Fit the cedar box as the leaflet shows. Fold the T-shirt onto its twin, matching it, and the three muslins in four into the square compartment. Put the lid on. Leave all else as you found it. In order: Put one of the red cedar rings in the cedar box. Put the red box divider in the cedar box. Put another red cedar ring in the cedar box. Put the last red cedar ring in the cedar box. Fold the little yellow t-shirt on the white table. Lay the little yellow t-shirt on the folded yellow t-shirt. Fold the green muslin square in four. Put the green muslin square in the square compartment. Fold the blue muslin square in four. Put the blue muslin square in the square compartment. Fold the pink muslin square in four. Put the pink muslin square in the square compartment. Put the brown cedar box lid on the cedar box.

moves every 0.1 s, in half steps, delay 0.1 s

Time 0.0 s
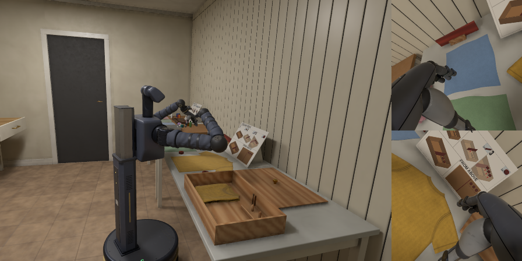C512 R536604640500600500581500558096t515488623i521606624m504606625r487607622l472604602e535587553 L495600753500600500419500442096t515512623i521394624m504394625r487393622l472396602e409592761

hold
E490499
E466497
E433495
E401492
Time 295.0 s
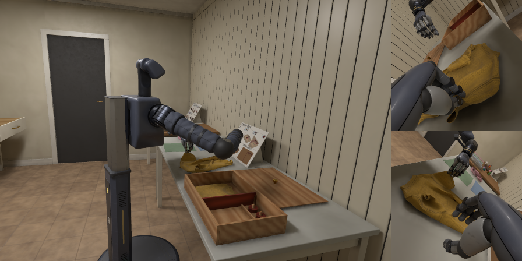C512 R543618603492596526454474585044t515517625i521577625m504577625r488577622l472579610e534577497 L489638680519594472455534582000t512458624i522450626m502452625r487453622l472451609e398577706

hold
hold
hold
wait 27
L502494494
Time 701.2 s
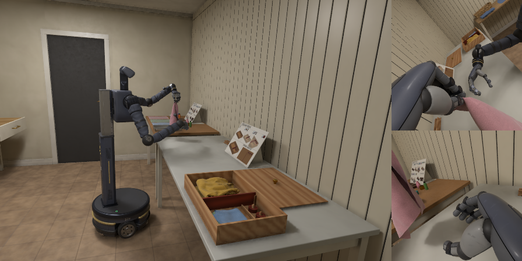C512 R471613790462555574576474559049t515515624i521579625m504579625r488580622l472582609e411623697 L452557839513593464469538587000t513458624i522450625m502452626r487453622l472451609e377566882

L498500499500502500500
hold
hold
hold
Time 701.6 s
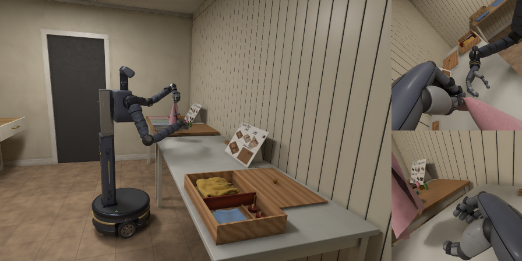C512 R471613790462555574576474559049t515515624i521579625m504579625r488580622l472582609e411623697 L452557839511593464472538588000t513458624i522451625m502452626r487453622l472451609e378565882

hold
hold
hold
hold
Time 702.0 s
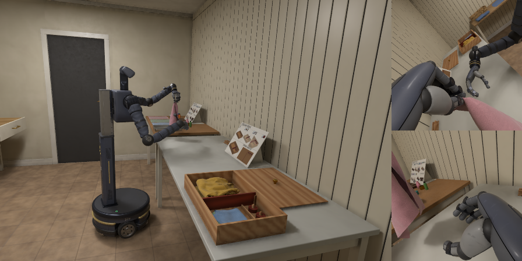C512 R471613790462555574576474559049t515515624i521579625m504579625r488580622l472582609e411623697 L452557839511593464472537588000t513458624i522451625m502452626r487453622l472451609e378565882

hold
hold
hold
hold
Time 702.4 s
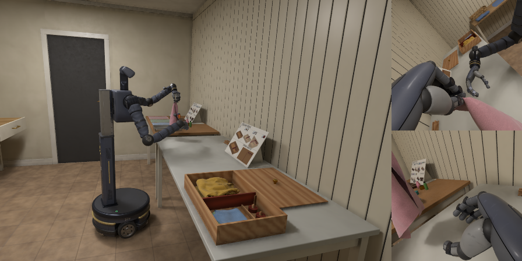C512 R471613790462555574576474559049t515515624i521579625m504579625r488580622l472582609e411623697 L452557839511593464472537588000t513458624i522451625m502452626r487453622l472451609e378565882

hold
hold
hold
hold
hold
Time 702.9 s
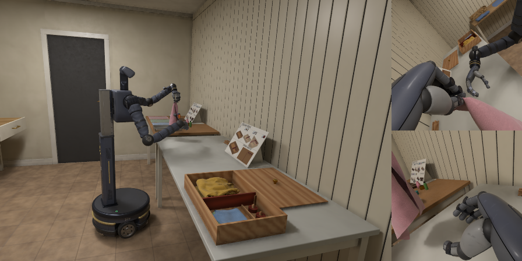C512 R471613790462555574576474559049t515515624i521579625m504579625r488580622l472582609e411623697 L452557839511593464472537588000t513458624i522451625m502452626r487453622l472451609e378565882

hold
R504500509498494499500
R509500519496486499500
R515502529494480498500
R519502536494474500500
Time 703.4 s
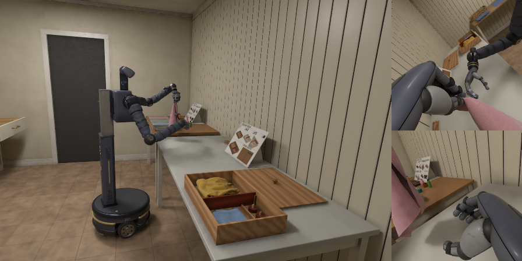C512 R472614794455558568570475567049t515515624i521579625m504579625r488580622l472582609e417621701 L452557839511593464472537588000t513458624i522451625m502452626r487453622l472451609e378565882

R518502540492472500500
R518502540492472500500
R518500540492472498500
R518500538492474498500
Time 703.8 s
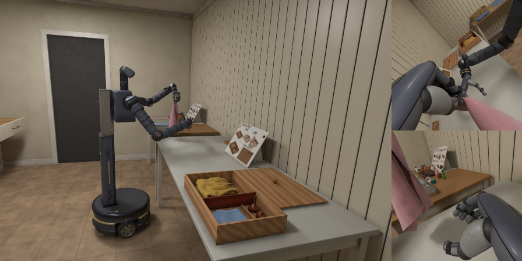C512 R475614801443560556556479580049t515515624i521579625m504579625r488580622l472582609e427616710 L452557839511593464472537588000t513458624i522451625m502452626r487453622l472451609e378565882

R514502531494478498500
R509500521496486499500
R504498509498494499500
R500498500498498499500
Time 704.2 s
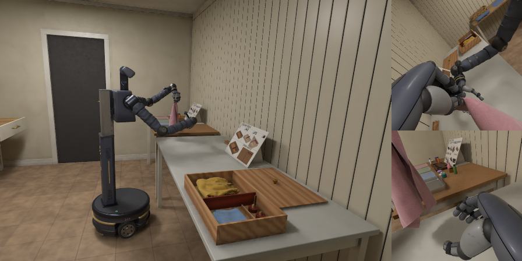C512 R478614807436563544544482588049t515515624i521579625m504579625r488580622l472582609e436608721 L452557839511593464472537588000t513458624i522451625m502452626r487453622l472451609e378565882

R498500499
R500500500
hold
L499500502495498495500e489504509
L498500501492496492500
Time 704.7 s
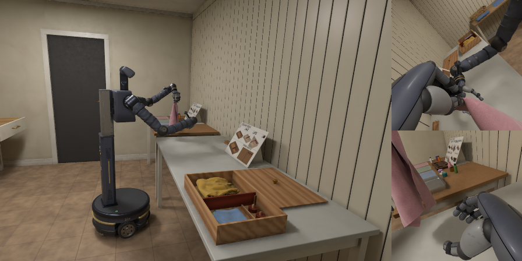C512 R478614807436563544543483588049t515515624i521579625m504579625r488580622l472582609e437608721 L452557839512592464472538588000t513458624i522451625m502452626r487453622l472451609e377566882

L496500501487492488500
L497498503484490483500
L497500503483490481500
L497500503482490482500
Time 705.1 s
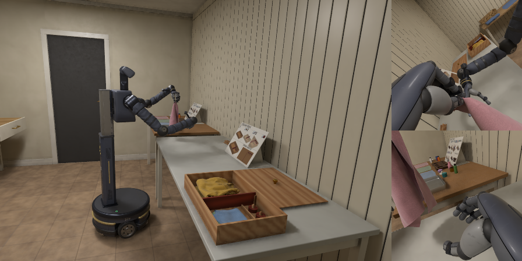C512 R478614807436563544543483588049t515515624i521579625m504579625r488580622l472582609e437608721 L452556839522588457471548583000t513458624i522451625m502452626r487453622l472451609e373571884

L498500501482490482500
L499500502483488481500
L498502501483488481500
L498502501482490482500
